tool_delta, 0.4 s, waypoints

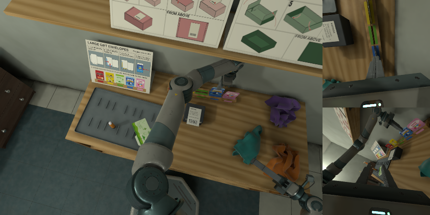R 448 870 58, -75 10 65, 29 94 18, 40. L 375 1011 519, -1 100 -5, 17 5 98, 0. Base. Camera 1131, 1 93 36, 100 -1 0

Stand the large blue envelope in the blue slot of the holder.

R500500500 L500501500499500500530 B500500500
